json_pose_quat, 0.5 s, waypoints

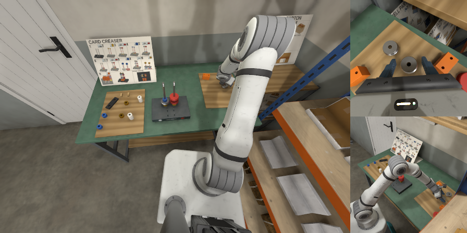R 690 -158 47, 50 -40 -77, -62 -78 0, 70. Base. Camera -8 156 646, 53 5 -85, 9 -100 0
{"arm": {"position": [0.690, -0.158, 0.047], "rotation": [0.114, 0.888, -0.309, 0.321], "gripper": 0.070}, "base": [0.000, 0.000, 0.000]}

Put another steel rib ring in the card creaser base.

{"arm": {"position": [0.689, -0.156, 0.030]}}
